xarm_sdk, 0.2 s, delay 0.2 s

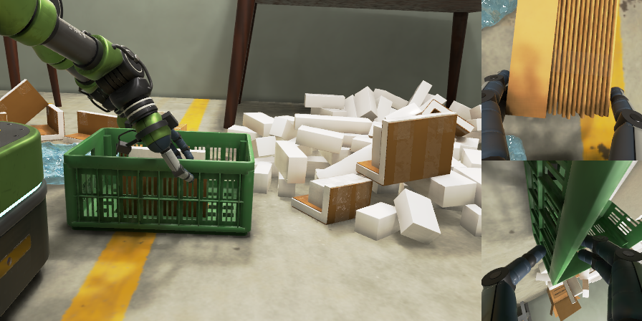R 455 327 154, 49 46 -75, -25 89 38, 42, tips 0 -30 145, 12 29 147, -12 29 147. L 265 775 70, 6 42 -90, 99 -14 0, 126, tips 0 74 146, 12 -73 147, -12 -72 146. Camera 544 -577 419, 3 96 -26, 100 -2 5
right.set_servo_cartesian([455.3, 326.6, 153.8, 152.9, 33.0, 180.0])
right.set_gripper_position(281)
right.move_thumb(0.0, -29.9, 145.5)
right.move_index(11.5, 28.9, 146.7)
right.move_middle(-11.5, 28.9, 146.7)
left.set_servo_cartesian([265.3, 774.6, 69.6, 179.9, -25.2, 81.8])
left.set_gripper_position(850)
left.move_thumb(0.0, 74.0, 145.8)
left.move_index(11.5, -72.8, 146.6)
left.move_middle(-11.5, -72.3, 146.4)

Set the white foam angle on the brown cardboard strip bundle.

right.set_servo_cartesian([455.2, 326.5, 153.8, 152.9, 33.0, 180.0])
right.set_gripper_position(172)
right.move_thumb(0.0, -21.4, 145.4)
right.move_index(11.5, 20.4, 146.7)
right.move_middle(-11.5, 20.4, 146.7)
left.set_servo_cartesian([265.4, 774.6, 69.7, 179.9, -25.2, 81.8])
left.set_gripper_position(762)
left.move_thumb(0.0, 66.2, 145.9)
left.move_index(11.5, -63.4, 146.6)
left.move_middle(-11.5, -63.0, 146.4)
